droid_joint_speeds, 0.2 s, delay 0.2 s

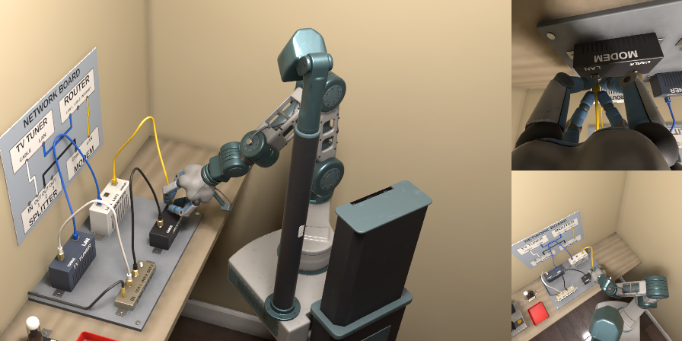R joints 40 -132 -1 136 35 16 -3, 361 242 100, 54 38 -75, 8 87 50, 15, tips 0 -20 158, 20 0 158, 0 14 156, -16 0 157. Torso joints 552. Base. Camera -910 912 1312, 64 -47 -61, -55 -83 7

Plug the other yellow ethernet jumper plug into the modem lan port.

[0.00, 0.02, 0.04, 0.02, -0.02, -0.05, 0.03, 1.00, 0.000, 0.000, 0.000, 0.000, 0.000, 0.000, 0.000, 0.000, 0.000, 0.000, 0.000, 0.000, 0.000, 0.000, 0.000, 0.00]
